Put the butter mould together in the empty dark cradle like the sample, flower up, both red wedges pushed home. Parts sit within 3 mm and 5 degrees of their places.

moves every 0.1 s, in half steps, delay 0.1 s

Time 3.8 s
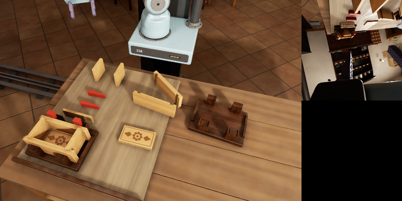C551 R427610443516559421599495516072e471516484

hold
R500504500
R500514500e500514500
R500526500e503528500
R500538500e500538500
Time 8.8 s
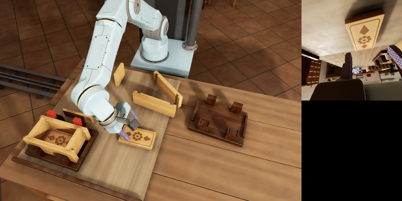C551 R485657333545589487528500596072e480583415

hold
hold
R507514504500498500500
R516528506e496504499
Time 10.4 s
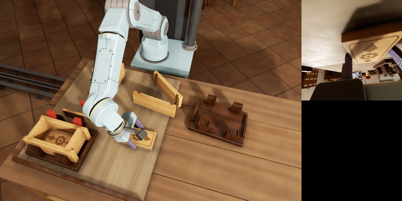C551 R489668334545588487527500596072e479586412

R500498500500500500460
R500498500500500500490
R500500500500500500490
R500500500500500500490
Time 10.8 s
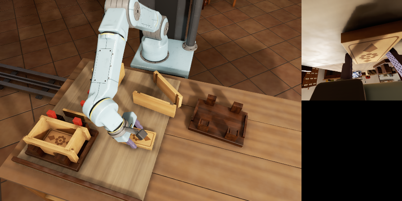C551 R489668334545588487527500596065e479586413

hold
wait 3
R500480500
R504458501
R526440507
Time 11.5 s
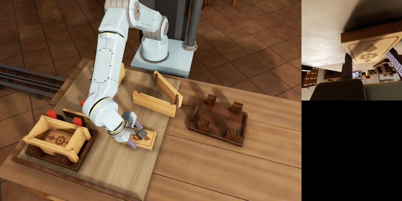C551 R489665334545588487527500596065e480584414

R552434513500502500500
R575444520500504500500
R591460523500504500500
R600474525501504498500
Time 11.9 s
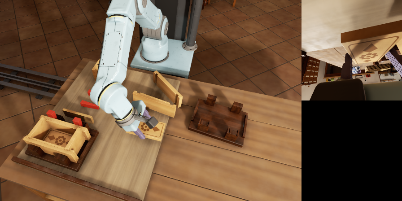C551 R501653337545588486529501596065e489575420

R601480526501504498500
R600486525500504500500
R600490525500504500500
R600494525500504500500
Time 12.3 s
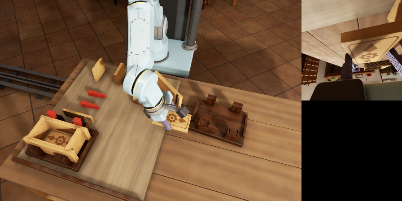C551 R524649342544588485532500595065e500568425

R603496525500504500500
R603500525500506500500
R600504525
R600512525500504500500
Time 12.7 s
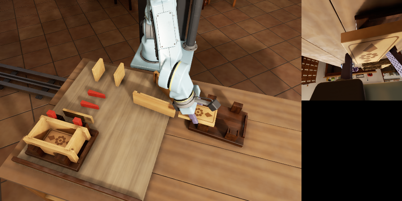C551 R546648348543588483536500593065e512565428

R594518523500504500500
R569524517
R541528511500502500500
R517518504
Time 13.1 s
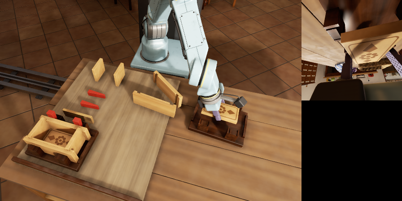C551 R564653352543589482538501592065e520566428

hold
hold
hold
hold
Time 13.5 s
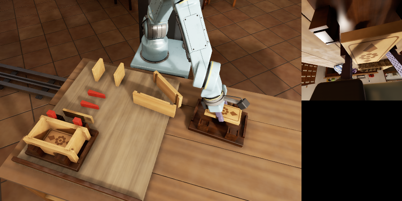C551 R565655352543589482539500592065e520566428

R502508507501500498500
R504516511503500500500
R503526508
R502532504
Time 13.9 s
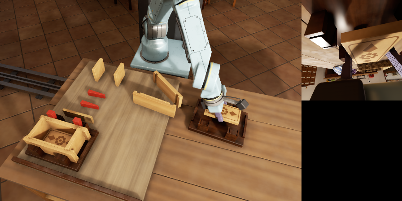C551 R566658354543589483539499592065e520567427

R500536500e490514481
R500534500e489514480
R500528500e495510485
R500520500e501508490
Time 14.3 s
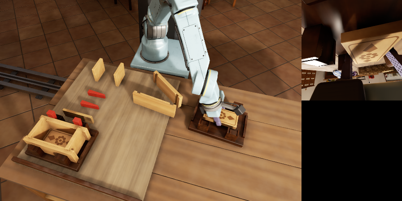C551 R566665354543589483539499592065e519570423

R500514500
R502508501
hold
hold
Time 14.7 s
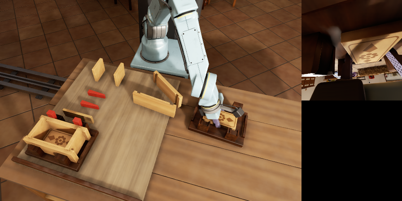C551 R566667354543589482539500592065e519571422

R499502502500500500510
hold
hold
hold
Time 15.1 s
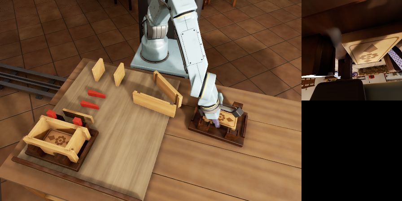C551 R565667354543589483539499592072e518571422

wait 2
R500498497
R500492494
R498478496
R497462500
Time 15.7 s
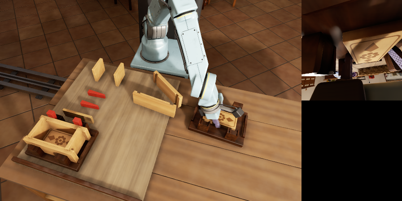C551 R565666354543589483539499592072e519570423

R486440504
R469424508502500501500
R443428514
R422448523502502501500
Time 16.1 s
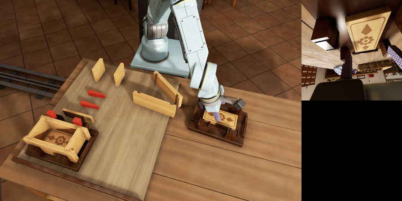C551 R561652355543589483539499592072e516563432

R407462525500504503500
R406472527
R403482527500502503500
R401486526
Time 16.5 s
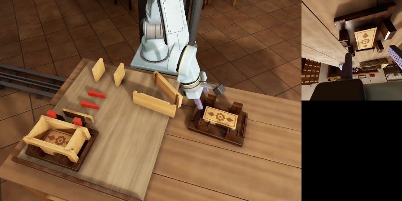C551 R541644361541589482540500592072e507557441

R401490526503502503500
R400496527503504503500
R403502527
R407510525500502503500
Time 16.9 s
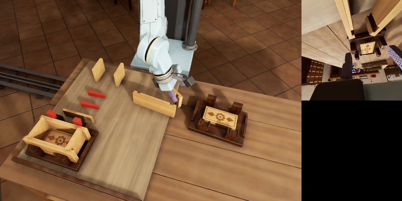C551 R519643367539590482542500591072e501554447

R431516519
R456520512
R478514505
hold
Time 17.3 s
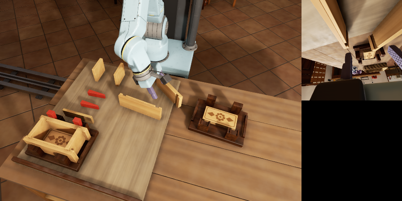C551 R505646370538590482543500590072e497555447

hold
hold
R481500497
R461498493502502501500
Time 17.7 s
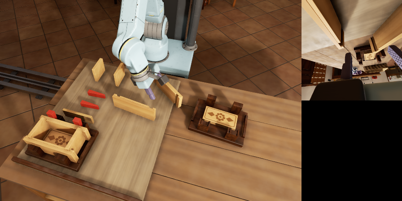C551 R505646370538591482543500591072e496555447

R440498490
R430498490501500498500
R434500491
R453500494
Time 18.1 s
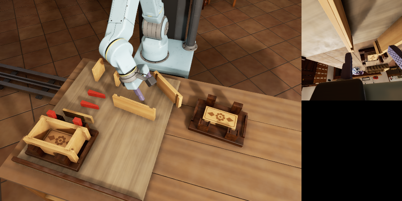C551 R491646368539591483543499590072e491557444

R477500496502500501500
R491500498
hold
hold
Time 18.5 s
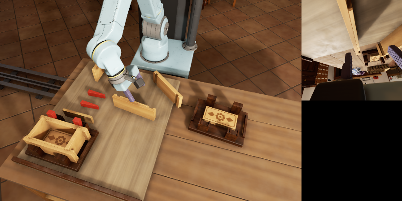C551 R487646368538591483543499590072e490558443

R504514498500500500462
R507530495500498500500
R508540494
R508542497
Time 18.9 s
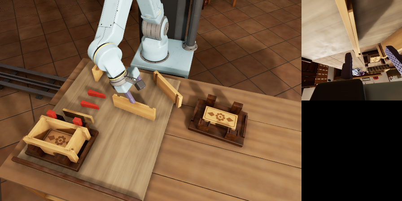C551 R488650367538591484542499591055e489559441

R508538499e488510487
R507532501
R504520501
R504510501
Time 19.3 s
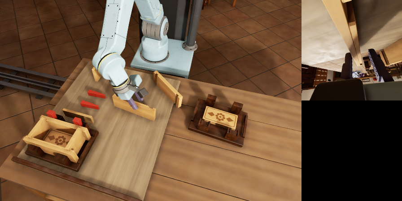C551 R489658367538591483543498590034e487561438

hold
R502500501
hold
hold
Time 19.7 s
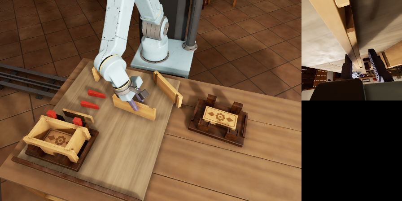C551 R490658367538591484542499591034e487561438

R500500500500500500466
hold
hold
hold
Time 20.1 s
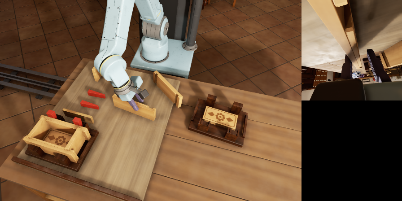C551 R490658367538591484542499591021e487561438

hold
hold
hold
hold
R500480500
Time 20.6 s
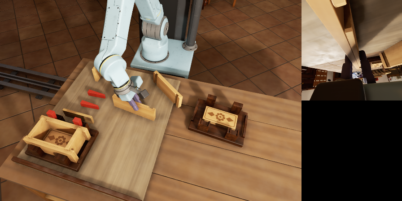C551 R490658367538591484542499591015e487561438

R504458498
R529442494
R557440486
R578448480500498500500
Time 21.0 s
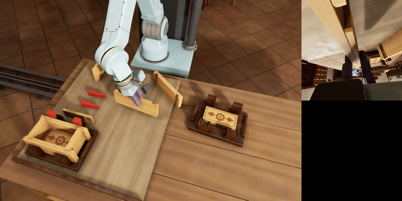C551 R496647366538591484542499591015e492558442

R592464476
R600474473
R602480474497498500500
R600486475
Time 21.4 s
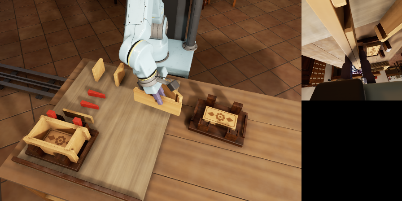C551 R517641360538591484541499591015e501557441

R602488474
R603490472
R602492474498498499500
R602496474
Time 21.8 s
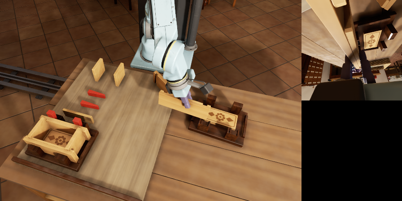C551 R539639354539591483540499591015e510559437

R602500474500498500500
R599506474
R593512475
R571518482497498500500
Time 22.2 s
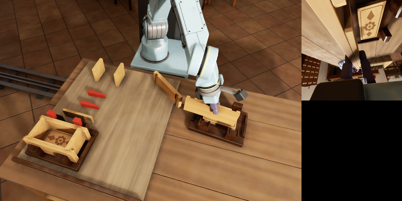C551 R561640348539591484540499592015e520565430

R543522490
R520514496
hold
hold
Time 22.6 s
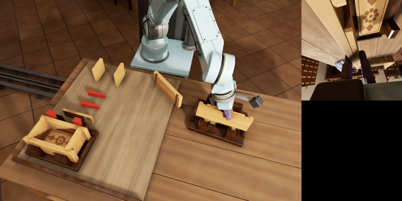C551 R567643347538591483539501592015e523567428

hold
R502504507501500498500
R504508511
R503514508
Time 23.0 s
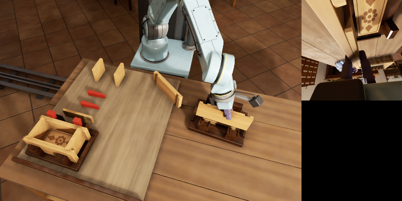C551 R568644348539591484539500592015e523567428

R502522504
R500530500
R500534500
R500532500
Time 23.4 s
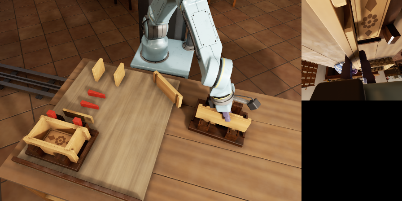C551 R568650348539591484539500592015e523568426

R500530500
R500524500
R500518500
R499512502
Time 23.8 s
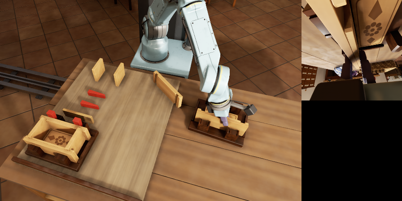C551 R568656348539591484539500592015e524570424

R499508502
R500504500
hold
R500500500501500498500
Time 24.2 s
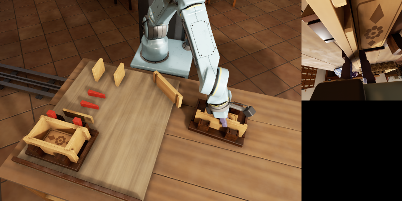C551 R568657348539591484539500592015e524570424

hold
hold
R502500501500500500519
hold
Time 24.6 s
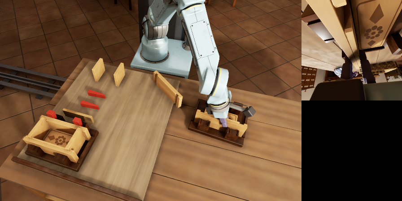C551 R568657349539591484539499592016e524570424

R500500500
hold
hold
hold
R500498497
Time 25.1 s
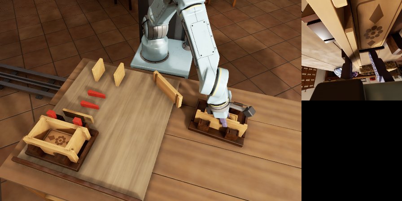C551 R568657349539591484539499592034e523570424

R498492496
R498478496
R497458500
R491434508500504500500
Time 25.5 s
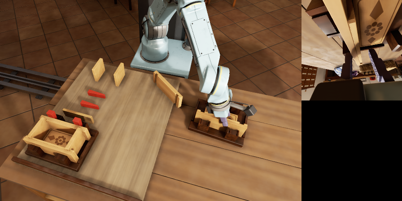C551 R568652348539591484539499592034e523569425

R479420519500508500500e482464545
R455438540500516500500
R431466559500524500500
R419484567500526500500
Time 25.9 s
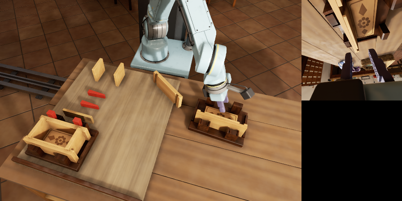C551 R558639356537591480549499587034e518559438

R417494569500528500500
R417500569500528500500
R419504570500528500500
R417508569502528501500
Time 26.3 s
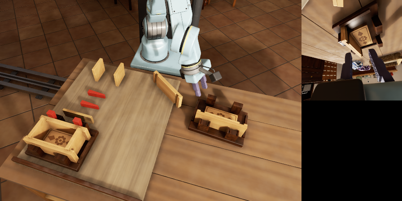C551 R540639371532590472566500575034e512551456

R416512570502528501500
R417518569500526500500
R424522564500524500500
R443526548502520501500
